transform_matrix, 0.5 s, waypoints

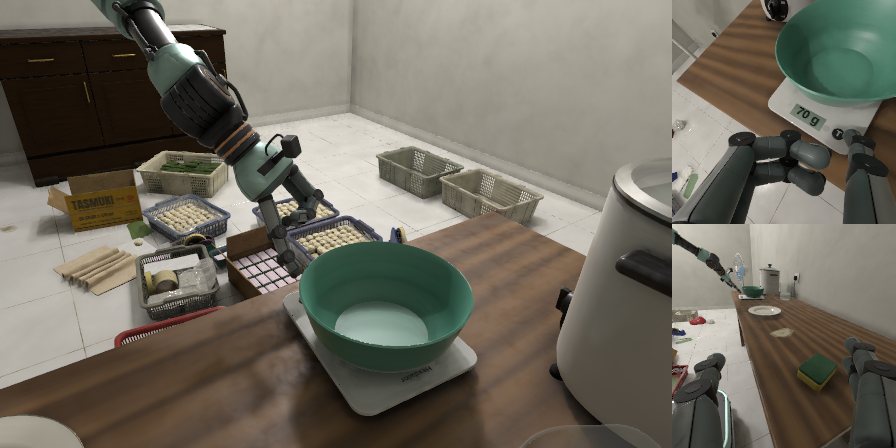R 379 -351 153, 42 89 -20, 91 -41 12, 126, tips 0 -75 146, 12 74 147, -12 74 147. L 389 672 90, 47 49 -73, 47 -84 -26, 36, tips 0 75 145, 12 22 97, -12 22 97. Camera 856 384 402, -72 49 -48, 55 83 2
right matrix: -0.028 0.906 0.422 0.379 0.228 -0.406 0.885 -0.351 0.973 0.121 -0.196 0.153; gripper: 0.126; thumb: 0.000 -0.075 0.146; index: 0.012 0.074 0.147; middle: -0.012 0.074 0.147
left matrix: 0.742 0.473 0.475 0.389 0.225 -0.843 0.488 0.672 0.632 -0.255 -0.732 0.090; gripper: 0.036; thumb: 0.000 0.075 0.145; index: 0.012 0.022 0.097; middle: -0.012 0.022 0.097

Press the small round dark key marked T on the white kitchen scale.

right matrix: -0.029 0.906 0.423 0.379 0.228 -0.406 0.885 -0.351 0.973 0.122 -0.195 0.152
left matrix: 0.741 0.473 0.477 0.398 0.223 -0.843 0.489 0.681 0.633 -0.256 -0.730 0.054; index: 0.012 0.022 0.098; middle: -0.012 0.022 0.098
